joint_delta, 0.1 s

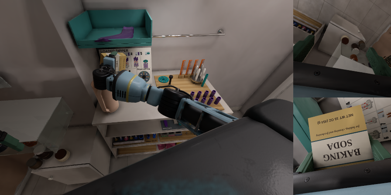R joints 74 0 -64 59 -25 -76 1, 715 -84 325, 91 -40 -14, -5 22 -97, 87. L joints 83 70 -67 119 -90 101 -131, 368 348 281, 0 0 -100, 0 100 0, 110. Torso joints 515. Base. Camera 90 -30 642, 65 -26 -71, -37 -93 0

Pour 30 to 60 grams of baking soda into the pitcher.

R505488457473454497482497
